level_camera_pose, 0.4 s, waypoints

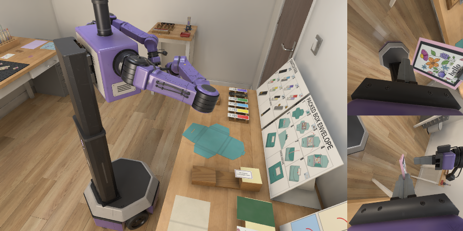R -19 630 1159, -32 71 63, -32 -71 63, 4. L -88 688 1277, 15 94 -30, 43 -34 -84, 0. Base. Camera 813, 2 62 79, 100 -3 0
R495658540468571563468429563004 L478672569515594470543466416000 B500500500

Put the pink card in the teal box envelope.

R495658540468571563468429563005 L478672569515594470542466416000 B545496383
